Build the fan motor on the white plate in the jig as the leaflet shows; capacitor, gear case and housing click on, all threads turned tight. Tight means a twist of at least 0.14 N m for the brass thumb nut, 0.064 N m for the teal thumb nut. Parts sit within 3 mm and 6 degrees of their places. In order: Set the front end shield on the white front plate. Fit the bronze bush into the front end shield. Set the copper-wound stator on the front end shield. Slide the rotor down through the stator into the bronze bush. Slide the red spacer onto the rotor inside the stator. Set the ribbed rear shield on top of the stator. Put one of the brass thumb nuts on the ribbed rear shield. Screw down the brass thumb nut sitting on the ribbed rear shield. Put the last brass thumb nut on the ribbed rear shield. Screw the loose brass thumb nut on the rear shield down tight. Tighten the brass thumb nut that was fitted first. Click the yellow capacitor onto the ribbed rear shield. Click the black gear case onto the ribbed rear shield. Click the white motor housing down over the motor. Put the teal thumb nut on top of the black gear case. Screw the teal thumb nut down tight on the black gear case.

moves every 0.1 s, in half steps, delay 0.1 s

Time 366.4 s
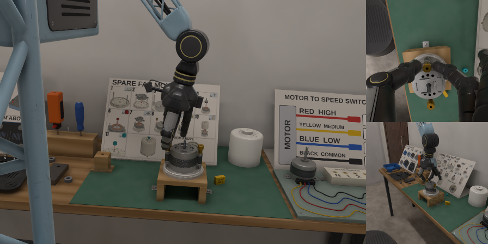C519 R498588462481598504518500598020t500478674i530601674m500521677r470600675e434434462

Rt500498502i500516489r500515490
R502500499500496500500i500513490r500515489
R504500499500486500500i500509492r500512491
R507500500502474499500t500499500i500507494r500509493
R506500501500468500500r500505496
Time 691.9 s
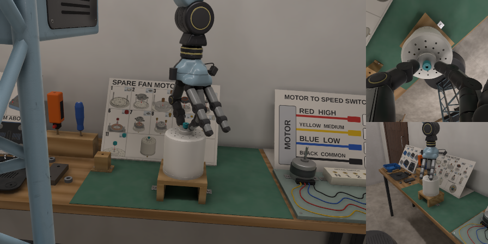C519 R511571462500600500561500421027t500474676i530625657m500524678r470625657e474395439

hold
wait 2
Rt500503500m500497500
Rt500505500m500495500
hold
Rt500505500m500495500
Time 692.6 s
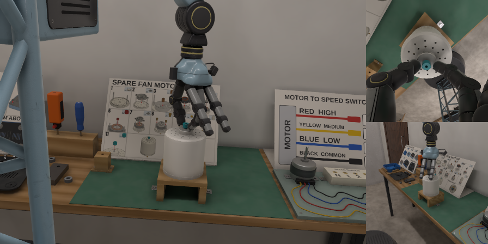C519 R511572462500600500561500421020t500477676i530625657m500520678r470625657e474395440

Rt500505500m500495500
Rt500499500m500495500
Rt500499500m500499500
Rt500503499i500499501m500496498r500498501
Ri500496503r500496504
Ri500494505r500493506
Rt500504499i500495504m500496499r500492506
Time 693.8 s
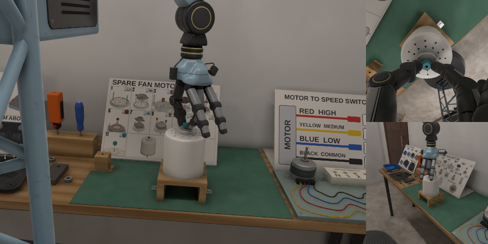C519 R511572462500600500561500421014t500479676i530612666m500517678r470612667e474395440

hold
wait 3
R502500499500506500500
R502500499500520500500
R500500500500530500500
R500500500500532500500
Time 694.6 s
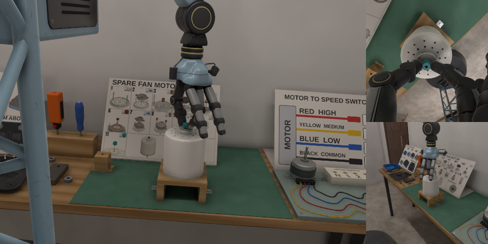C519 R511572462499600500553500415014t500479676i530611668m500517678r470611667e473396440

R500500500500532500500
R500500500500530500500
R500500500499530498500
R500500500499532498500
R500500500500532500500
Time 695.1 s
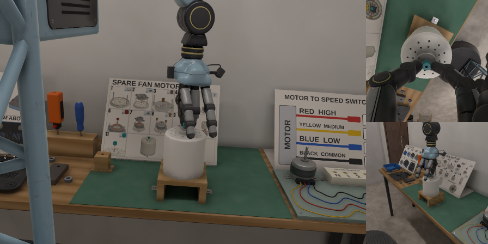C519 R511572462499600500527500404014t500479676i530611668m500517678r470611668e468397442

R502500499500530500500
R502500499500530500500
R500500500499532498500
R500500500499532498500
R500500500500532500500
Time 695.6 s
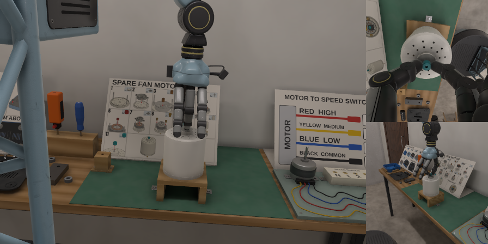C519 R510572462499600499498499400014t500480676i530611668m500517678r470611668e463399445

R502500499502530499500
R500500500502530499500
R500500500499530498500
R500500500499532498500
R500500500500524500500
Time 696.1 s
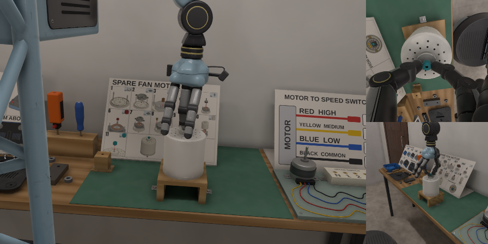C519 R511572462500600500470500405014t500480676i530611668m500517678r470611668e459400446

R502500499500512500500
hold
hold
R500500500500504500500
R502500499500530500500
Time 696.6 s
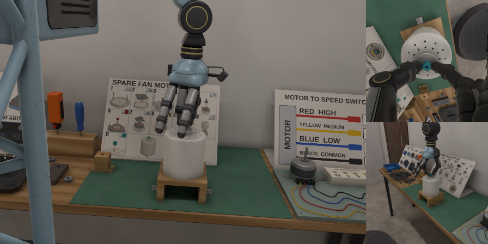C519 R511572462500600500461500408014t500480676i530611668m500517678r470611668e458401447

R500500500500556500500
R500500500500570500500
R500500500499574498500
R500500500499574498500
R498500501499572498500
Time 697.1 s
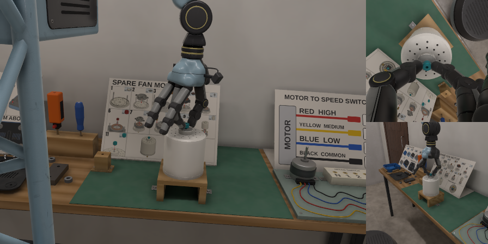C519 R511572461499600500419499442014t500480676i530611668m500517678r470611668e450405450

R498498501500572500500
R500500500500572500500
R501500502499574498500
R500500500499574498500
R500500500500572497500
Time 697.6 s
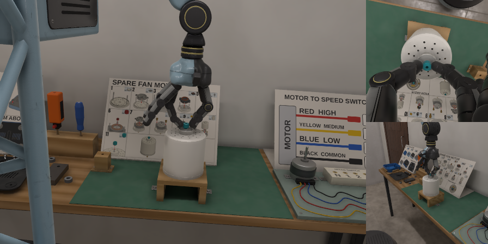C519 R510572462499600499400499506014t500480676i530611668m500518678r470611668e442410453

R500500500500572497500
R500500500500572500500
R500500500500572500500
R500500500500572500500
R500500500499574498500
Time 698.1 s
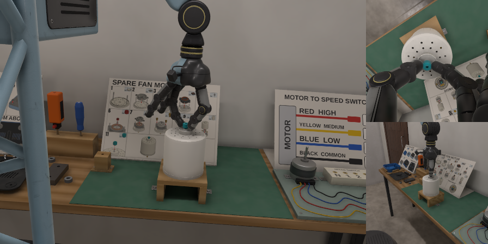C519 R510572462499600500425499566014t500480676i530611668m500518678r470611668e436414455

R500500500499574498500
R500500500499572498500
R500500500500572500500
R500500500500572500500
R501500502500574500500
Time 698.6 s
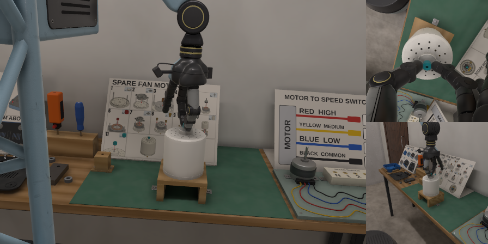C519 R510572462499600500483500599014t500480676i530611668m500518678r470611668e432418457

R501500502499574498500
R501500502499572498500
R500500500502572499500
R500500500502564499500
R500500500500538500500
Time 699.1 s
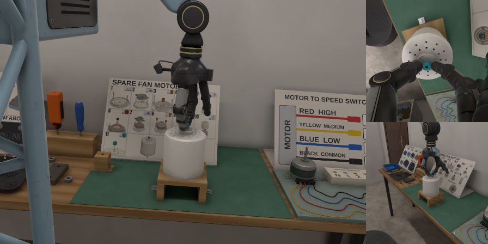C519 R510572462500600500548500588014t500480676i530611668m500517678r470611668e428421457

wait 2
Rt500502499
Rt500501500m500498499
Rt500499500m500501500
hold
Rt500499500m500501500
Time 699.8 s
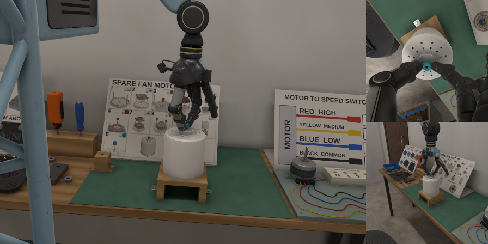C519 R510572462499600500557500582017t500479676i530611668m500519678r470611668e428421457

Rt500499500m500501500
Rt500498500m500502500
Rt500497500m500503500
Ri500505496r500505496
Ri500509493r500509493
Ri500510492r500510492
Ri500508494r500508494
Ri500506496r500506496
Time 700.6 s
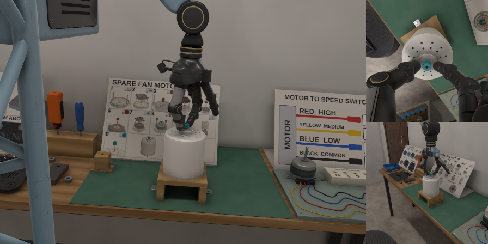C519 R510572462499600500557500582023t500476676i530621660m500522678r470621660e428421457

hold
Ri500501499r500501499
hold
Ri500502498r500502498
Rt500498500i500503497m500502500
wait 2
R500500500500498500500i500504496
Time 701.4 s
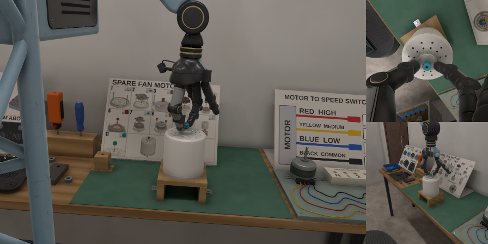C519 R510572462499600500557500582026t500474676i530622660m500524679r470622659e428421457

R502500499500476500500e521480494
R504498499500442500500
R509496498500422500500
R504498499500416500500
R500500500500416500500
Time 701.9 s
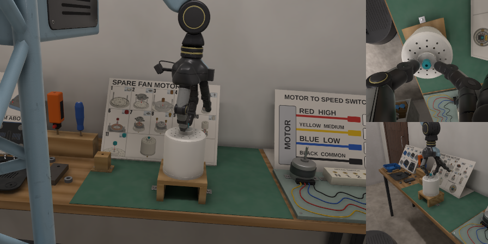C519 R511572462500600500518500598027t500474676i530622659m500524679r470622659e433417456

R499500498500416500500
R500500500498416501500
R500500500498414501500
R500500500501414502500
R500500500501414502500
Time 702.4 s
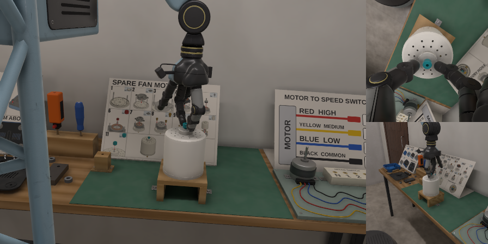C519 R511572462500600500443500582027t500474676i530622659m500524679r470622659e439412454

R499500498500414500500
R500500500500414500500e531476488
R498500501500414503500
R502500499500412503500
R500498500500410500500
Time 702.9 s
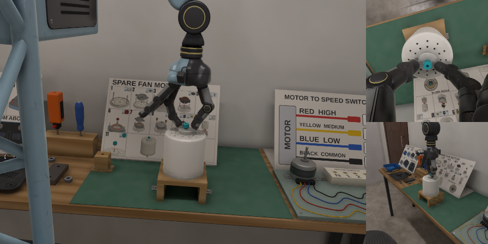C519 R511572462499600500401500516027t500474676i530622659m500524679r470622659e447407452

R499498498500410500500
R499500498501410502500
R502500499501410502500
R502500499500406500500e547476479
R497500500500404500500
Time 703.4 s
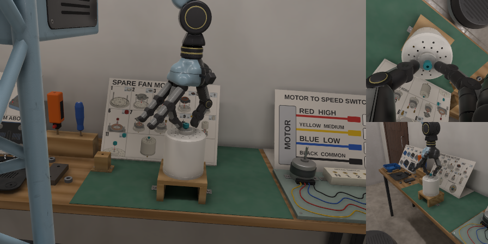C519 R511572462500600500422500437027t500474676i530622659m500524679r470622659e457401447

R500498500500400503500
R502500499500398503500
R500500500501396502500
R500500500501394502500
R500500500501392502500e555486473
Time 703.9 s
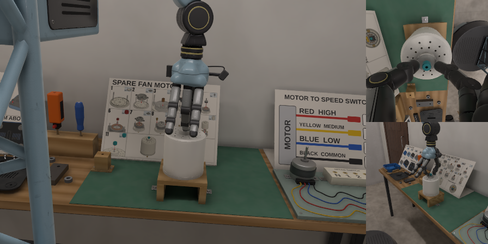C519 R511572462500600500506500400027t500474676i530622659m500524679r470622659e471396441

R500500500501398502500
R500498500500434500500
R500498500500474500500
R498500501
hold
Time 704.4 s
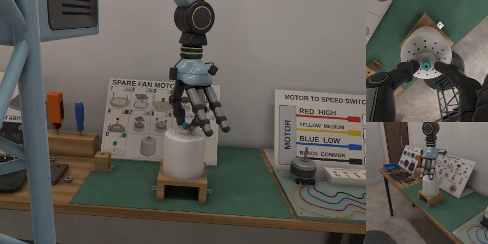C519 R511571462500600500562500422027t500474676i530622659m500524679r470622659e477394438

hold
hold
R499500498
R499500498500500503500
hold
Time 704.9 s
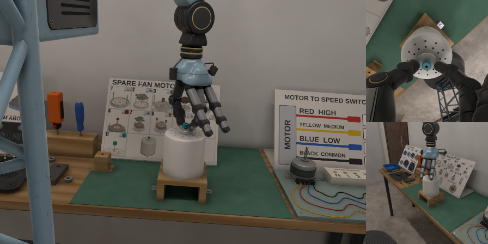C519 R511572462500600500561500421027t500474676i530622659m500524679r470622659e478394438

hold
hold
hold
hold
Rt500503500i500503497m500497500r500502498
Rt500506500m500494500
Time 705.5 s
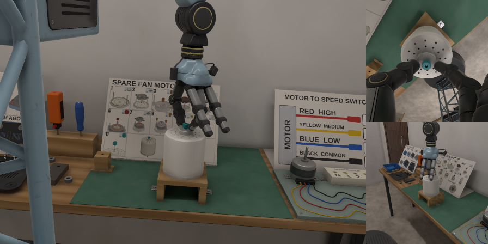C519 R511572462499600500561501421026t500474676i530622660m500523679r470622659e478394437

hold
Rt500506500m500494500
Rt500503500m500494500
Rt500500499m500494499
Rt500504499i500503497m500495498r500502498
Rt500505498i500499500m500495497r500499500
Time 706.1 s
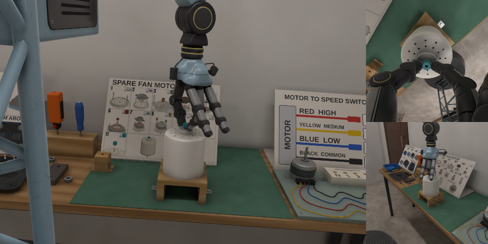C519 R511572462499600500561501421014t500479676i530621660m500516679r470621660e478394437

Ri500498501r500498502
Ri500499501r500498501
R500500500i500501499
Rt500504499r500500499
hold
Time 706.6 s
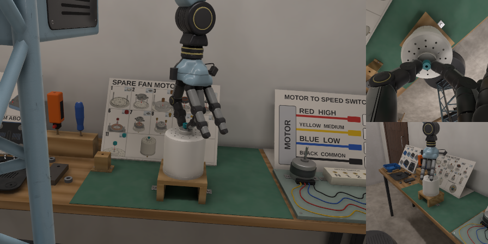C519 R511572462499600500561501421014t500480676i530617664m500517678r470613667e478395437

Ri500497502r500504497
hold
Ri500495503
hold
Ri500497502r500502498
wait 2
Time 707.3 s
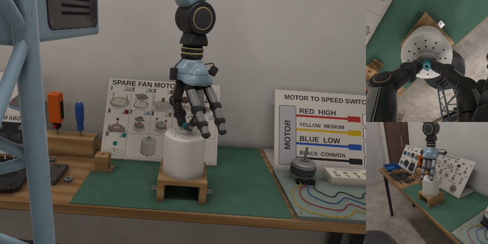C519 R511572462499600500561501421014t500480676i530611667m500517678r470614666e478395437

R500500500500508500500
R500500500499520498500
R500500500499528498500
R500500500500532500500
R500500500500532500500
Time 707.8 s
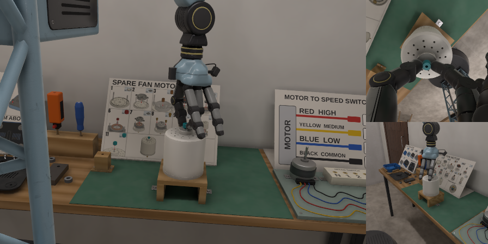C519 R510572462499600500549500413014t500480676i530611668m500517678r470611668e475395439

R502500499500532500500
R500500500499532498500
R500498500499530498500
R500498500500530500500
R500500500500532500500
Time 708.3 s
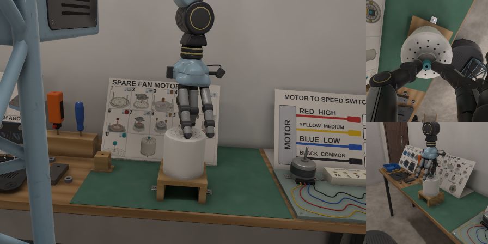C519 R510572462499600500522500402014t500480676i530611668m500517678r470611668e471396441

R502500499500532500500
R500500500499530498500
R500500500499530498500
R500500500500532500500
R500500500500532500500
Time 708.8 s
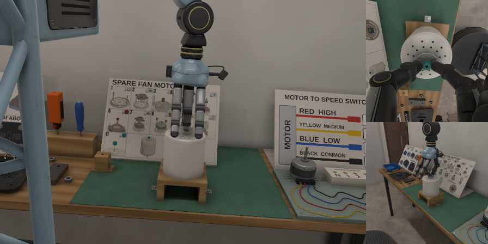C519 R510572462499600500493500400014t500480676i530611668m500517678r470611668e466398443

R502498499500532500500
R500498500499530498500
R500500500499530498500
R500500500500524500500
hold
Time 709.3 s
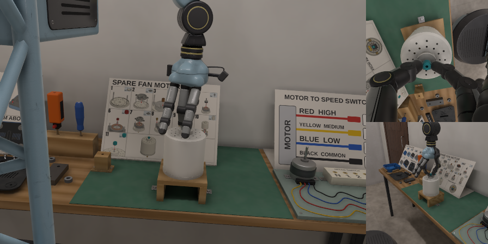C519 R510572462499600499465499406014t500480676i530611668m500517678r470611668e462399445

hold
R500500500500500500500
hold
R500498500500516500500
R500498500499544498500
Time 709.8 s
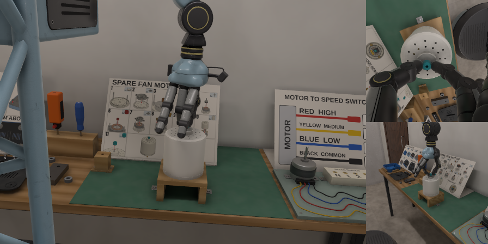C519 R510572462499600500461499408014t500480676i530611668m500517678r470611668e461400446

R500500500499566498500
R500500500499574498500
R503500500500574500500
R501500502499572498500
R500500500499572498500
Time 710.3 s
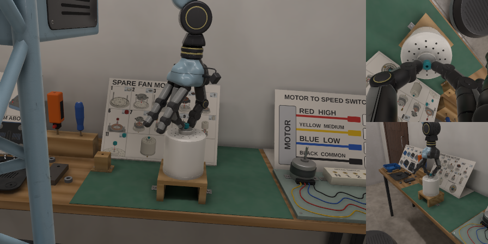C519 R510572462499600500415499447014t500481676i530611668m500518678r470611668e451405450

R500498500500572497500
R502498499500572497500
R500500500500574500500
R501500502500574500500
R501500502499572498500
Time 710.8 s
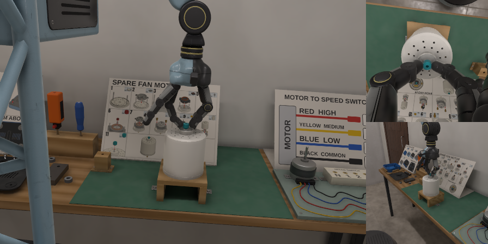C519 R510572462499600500401499512014t500481676i530611668m500518678r470611668e444409453

R500500500499572498500
R500500500499572498500
R501500502500572500500
R500500500500572500500
R500500500500574500500
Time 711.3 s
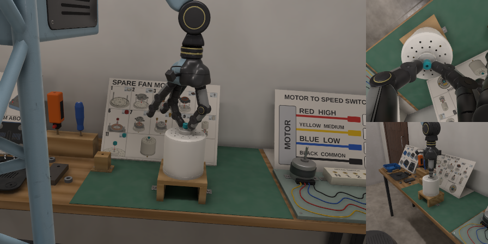C519 R510572462499600500429500571014t500481676i530611668m500518678r470611668e437414455

R500500500499574498500
R500500500499572498500
R500500500499572498500
R500500500500572500500
R500500500500572500500
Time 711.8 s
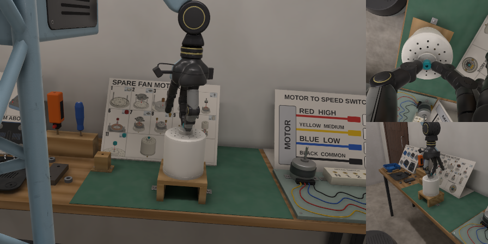C519 R510572462499600499489501599014t500480676i530611668m500517678r470611668e432418457

R500500500500574500500
R500500500499574498500
R501500502499572498500
R501500502500550500500
R502500499502522499500
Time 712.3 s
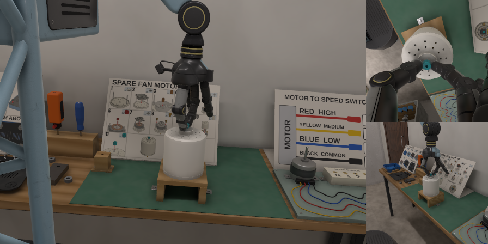C519 R510572462499600499553501585014t500480676i530611668m500517678r470611668e429421457

R502500499
R500498500500500500500
hold
hold
Rm500495499
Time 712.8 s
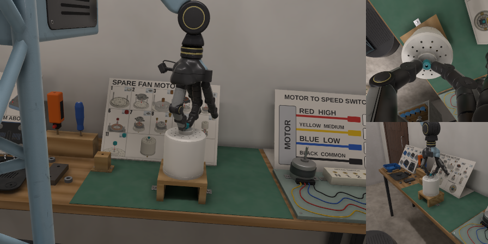C519 R510572462499600500557501582014t500480676i530611668m500517678r470611668e429421457

Rt500502499m500498499r500502498
Rt500499500m500500499r500501500
Rm500501500
R500500500t500499500
Rt500499500m500501500r500501500
Rt500498500m500502500
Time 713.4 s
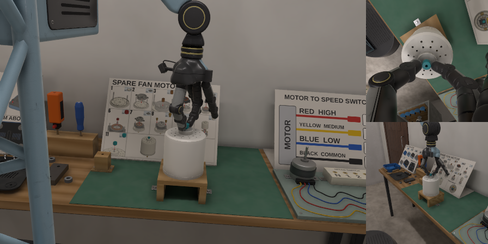C519 R510572462499600500557501582017t500478676i530611668m500518678r470611668e429421457

Rt500497500
Rt500498500m500502500
Ri500507495r500507495
Rt500500499i500510493
Rt500501499i500511492r500506495
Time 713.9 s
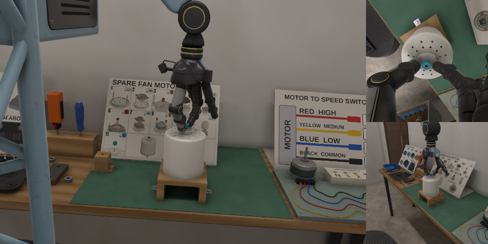C519 R510572462499600500557501582022t500476677i530614665m500521678r470613667e429421457

Ri500507494r500505496
Ri500504496r500505496
Rr500506495
Rt500499500i500505496m500501500r500505496
Rt500497500m500503500r500505496
